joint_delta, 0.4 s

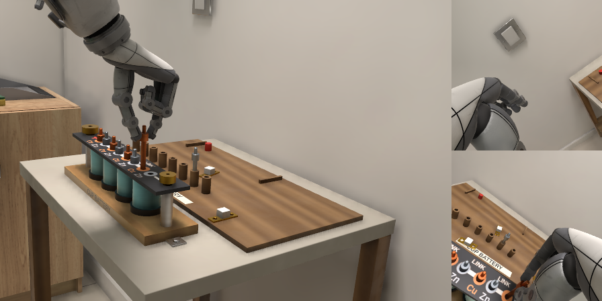R joints 120 79 -99 134 -101 68 -96, 469 -184 142, 2 1 -100, 100 -1 2, 1, tips 17 38 134, 17 63 135, 7 48 68, -11 47 61. L joints 78 90 -36 125 91 -92 57, 539 342 305, 0 0 -100, -100 0 0, 104, tips 9 10 133, 25 -112 135, 6 -113 135, -11 -113 131. Torso joints 586. Base. Camera 111 -868 343, 58 76 -28, 81 -59 7

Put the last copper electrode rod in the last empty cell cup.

R481492496510471495523499t501513496i502487496m500499500r500500500 B500500500
